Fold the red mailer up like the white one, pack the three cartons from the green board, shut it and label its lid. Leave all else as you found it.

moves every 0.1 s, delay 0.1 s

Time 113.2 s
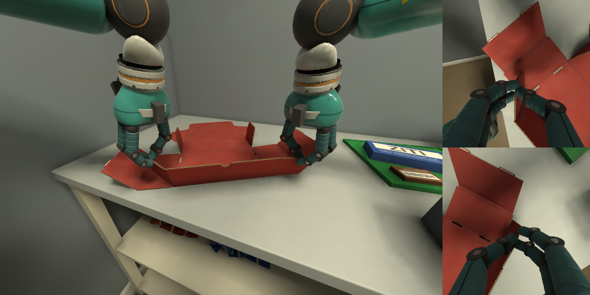C528 R545542320521596518568498427000t500493644i512512648m488501645e600471279 L464539317478596518563500577000t500507644i512497644m488494647e408471281 E500528

R485500504500478503500 L508508504498520497500t500471481i500522489m500526484
R484499503500478503500 L509508503498521498500
R484499503501477503500i500465482m500483489 L510509501498521498500
R485499502501477503500 L509509501498520497500
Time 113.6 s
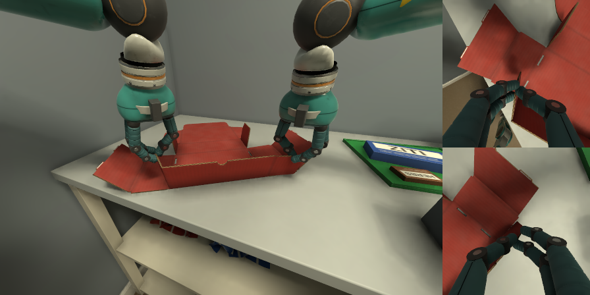C528 R542542322516596522586497448000t500493645i512515649m488500644e600471279 L467539320484596523583501555000t500507644i512498643m488492648e408470281 E500528

R486499501500478503500i500462479m500485491 L508507501499519497500
R487499501500478503500i500479488m500478487 L509506501499519498500
R486499501501479503500 L509506501499518498500
R486499500501479502500 L509506502499518498500e500499500
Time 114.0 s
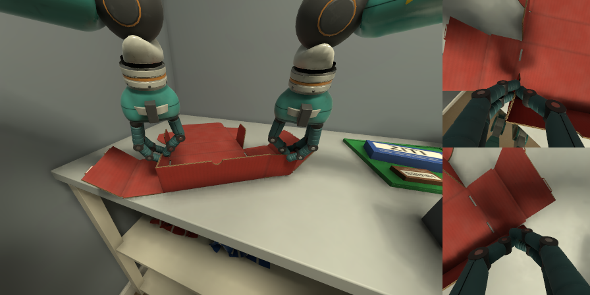C528 R539542323508597524597498476000t500496643i512497642m488504645e601471278 L470539321491596525596501528000t500507644i512499644m488490648e406470280 E500528

R485499500501479502500 L509505502500518498500m500532482
R485499500502479502500 L510505502500519498500m500532483
R484499499502479502500 L511506502499519498500
R483498497502478502500 L512506501499518498500
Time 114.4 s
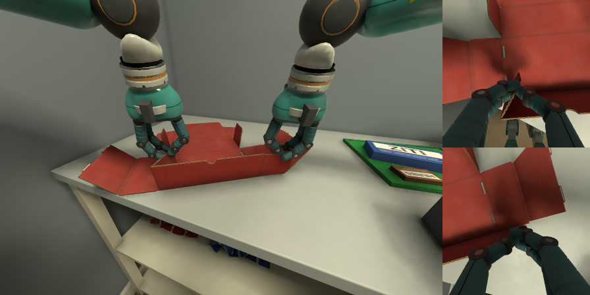C528 R536542324502597524600498500000t500497643i512497643m488504645e602470278 L473539321497596526600502503000t500506644i512498644m488487648e406469280 E500528

R481499495502475502500e501496500 L512506502500518497500
R479501491501472502500 L512506504500518497500
R477502486500467501500 L512506505500518497500
R485501490501468499500 L510507501500518498500t500483488m500524486
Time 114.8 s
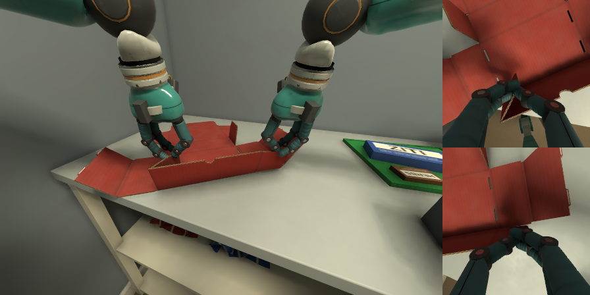C528 R530542323492597524596501526000t500497643i512498643m488504645e602470278 L478540321506597525596501472000t500496639i512504642m488499644e406469280 E500528

R493498495501473500500 L508500497500518499500t500483488
R494501494500476500500 L507500495500518499500
R494502495500479499500 L507500496500519499500
R494502495500480499500 L506501496499519500500
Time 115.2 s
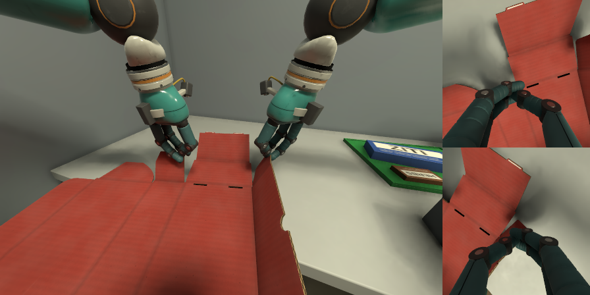C528 R527541321484596521580500559000t500497643i512498643m488505645e603469278 L481540320514596522584500446000t500496639i512505641m488499644e405470279 E500528

R494502494500480500500 L505501495500519500500
R495502494500481500500 L506501494500519500500t500485489i500513493m500519489
R495501494500481500500 L505501494500519500500t500490493i500508496m500514492
R495501494500483500500 L504501494499517500500t500495497i500504499m500509496
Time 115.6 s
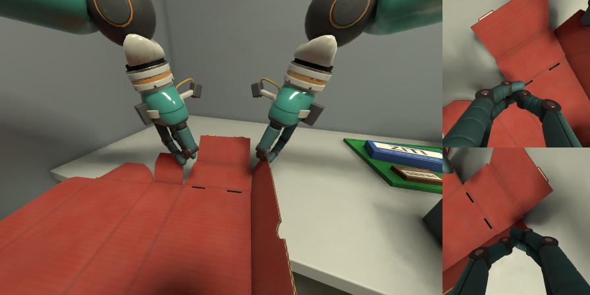C528 R524542318479597516560500580000t500498642i512498643m488504645e603470277 L484540317519597517565501424000t500496639i512505641m488499644e405470279 E500528

R499501498500495500500 L501501498499505500500t500501500i500499501m500505498
R502501502500507500500 L498501502500492500500t500506503i500494504m500500501
R504500505500515500500 L496500505500485500500t500510504i500491505m500497501e500496500
R505500506499518500500 L495500505500482500500
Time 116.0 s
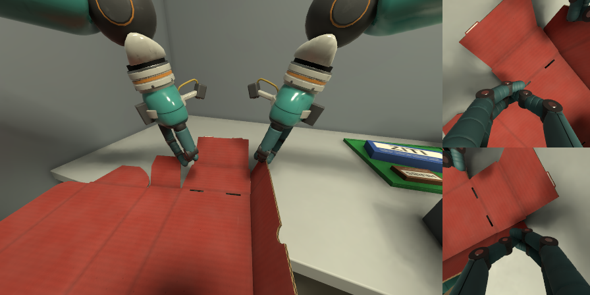C528 R524542318478596515556500583000t500498642i512498643m488504645e603470277 L484540317520597516562500421000t500499640i512505642m488498645e405470279 E500528

R505500506499519500500 L494500506500480500500t500508503m500498501
R506501506500519500500 L494501505500480500500t500508503i500493504
R506500505500519500500 L494500505500481500500i500492504
R507500505500519500500 L494500504500481500500t500508503
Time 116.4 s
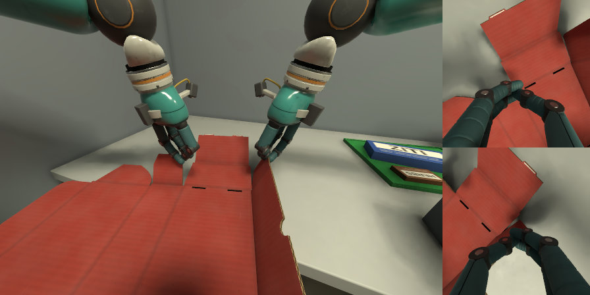C528 R527542320484597520579501562000t500498642i512498643m488504645e603470277 L481540319514597521583500445000t500501640i512503644m488497646e405469279 E500528

R506500504500519500500 L493500504500481500500
R506501504500518499500e498497501 L493501502500483501500t500508502i500491503
R504501502500512499500e498497501 L495502501500489501500t500508502i500490504
Re500498500 L497502500t500508502
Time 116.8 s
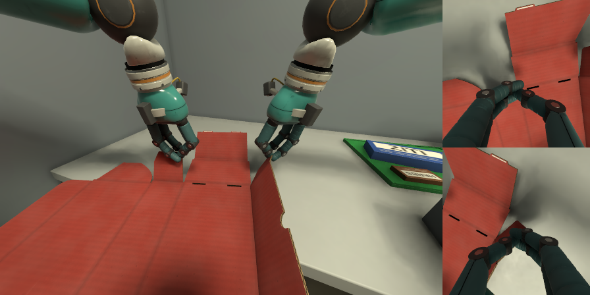C528 R529542322490597524592500539000t500497643i512497643m488504645e602469278 L479540321508596525595500468000t500502640i512505643m488497647e406469280 E500528

Li500488505
R501500500
R502500501501501500500 L498502500500499500500t500507503
R504500501501508500500 L495502501500492500500
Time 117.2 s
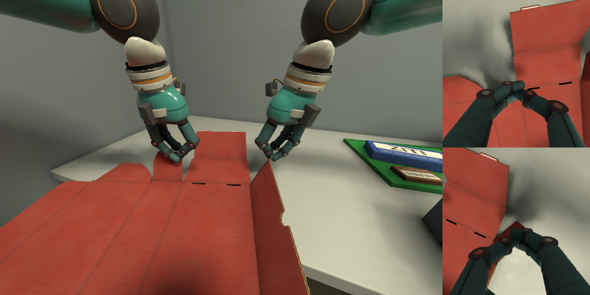C528 R529542322490597524593500537000t500497643i512497643m488504645e602469278 L479540321508596525595500470000t500504639i512506642m488496647e406469280 E500528

R507500502500515500500 L492502501499485500500
R508500502500519499500 L491502501499481501500
R509500502500520499500 L490503500499481501500
R509500501500519500500 L490502500500481501500m500501500
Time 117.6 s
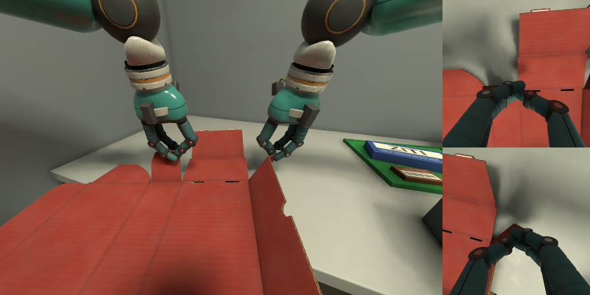C528 R532542323496597526599500515000t500498642i512497643m488504646e602470278 L476540321502597526600500492000t500504639i512505643m488496647e406470280 E500528

R507500500500517500500t500524483m500475485 L492500500500482500500i500488505m500501499
R504500500500511500500 L496500499500489500500
hold
Lt500507503
